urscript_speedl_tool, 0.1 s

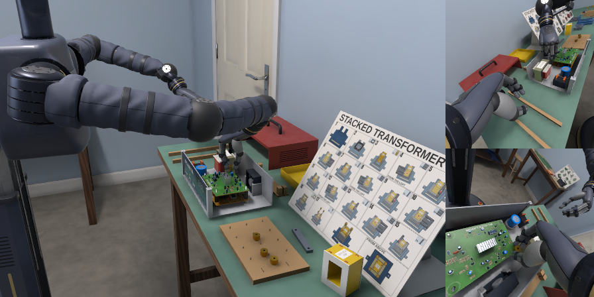R 18 500 1129, 0 100 0, -81 0 59, 8, tips 15 33 124, 24 57 126, 6 56 125, -10 43 56, -22 42 51. L -114 444 1388, 2 92 -40, -95 14 27, 22, tips 14 -28 124, 24 -65 125, 6 -65 125, -10 -41 66, -22 -39 60. Base. Camera 1397, -1 37 93, 100 2 0

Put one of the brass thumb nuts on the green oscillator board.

speedl(in_tool([0.000, 0.000, 0.000, 0.00, 0.00, 0.00]), a=5) # right
rq_move(255) # right
set_thumb([0.000, 0.000, 0.000]) # right
set_index([0.000, 0.000, 0.000]) # right
set_middle([0.000, 0.000, 0.000]) # right
set_ring([0.000, 0.000, 0.000]) # right
set_little([0.000, 0.000, 0.000]) # right
speedl(in_tool([0.000, 0.000, 0.000, 0.00, 0.00, 0.00]), a=5) # left
rq_move(197) # left
set_thumb([0.000, 0.000, 0.000]) # left
set_index([0.000, 0.000, 0.000]) # left
set_middle([0.000, 0.000, 0.000]) # left
set_ring([0.000, 0.000, 0.000]) # left
set_little([0.000, 0.000, 0.000]) # left
set_base([0.000, 0.000, 0.00])
